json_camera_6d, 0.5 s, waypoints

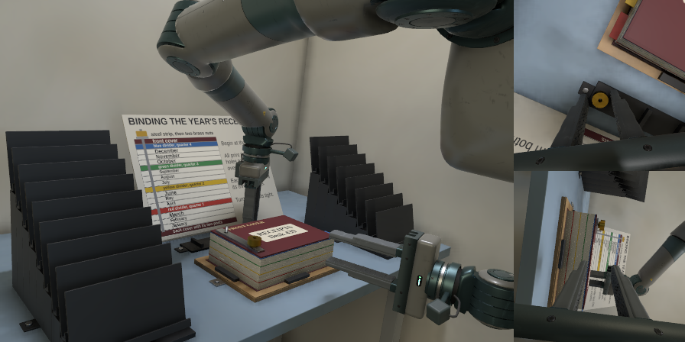R 141 140 784, -83 -19 53, 9 -97 -21, 40. L -18 137 1073, -10 97 21, -21 19 -96, 38. Base. Camera 383, 10 -97 -21
{"right": {"position": [0.141, 0.140, 0.784], "rotation": [-0.553, 0.124, -0.824, 0.091, -0.974, -0.207], "gripper": 0.040}, "left": {"position": [-0.018, 0.137, 1.073], "rotation": [0.973, 0.137, -0.187, -0.211, 0.187, -0.959], "gripper": 0.038}, "base": [0.000, 0.000, 0.000]}

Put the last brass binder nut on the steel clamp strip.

{"right": {"position": [0.141, 0.140, 0.784], "rotation": [-0.553, 0.125, -0.824, 0.091, -0.974, -0.209], "gripper": 0.040}, "left": {"position": [-0.018, 0.124, 1.069], "rotation": [0.975, 0.130, -0.180, -0.203, 0.193, -0.960], "gripper": 0.000}, "base": [0.000, 0.000, 0.000]}
